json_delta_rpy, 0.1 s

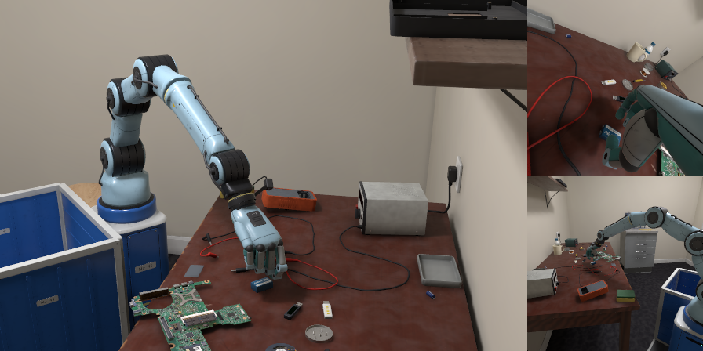R 235 -859 35, 0 0 -100, -1 -100 0, 21, tips 20 29 128, 20 83 129, 8 52 89, -12 48 79, -26 47 71. Camera -495 -1906 769, 53 77 -36, 82 -57 0

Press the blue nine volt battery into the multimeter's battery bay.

{"arm": {"position": {"x": 0.0, "y": -0.1, "z": -0.5}, "grip": 0.19}}
